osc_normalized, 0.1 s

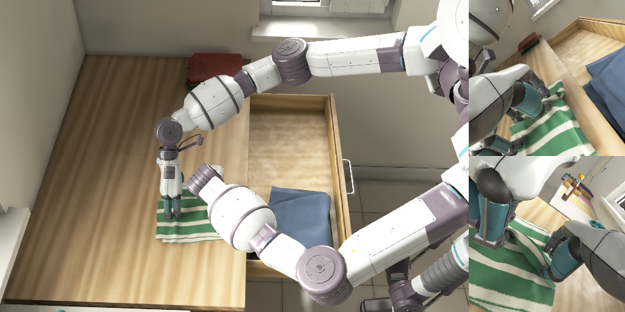R 851 -69 145, 0 1 -100, 4 100 1, 39, tips 22 30 153, 30 89 154, 6 89 154. L 723 -76 181, 0 -3 -100, 2 100 -3, 0, tips 22 -51 152, 30 -71 154, 5 -68 153. Base. Camera 682 1061 1618, -1 -67 -74, -100 1 1

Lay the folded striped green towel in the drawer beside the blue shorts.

[0.000, 0.000, 0.000, 0.000, 0.000, 0.000, 0.68, 0.002, 0.038, -0.009, 0.000, -0.026, -0.006, 0.000, -0.015, -0.002, 0.000, 0.000, 0.000, 0.000, 0.000, 0.000, 1.00, 0.000, 0.000, 0.000, 0.000, 0.000, 0.000, 0.000, 0.000, 0.000, 0.000, 0.000, 0.000]
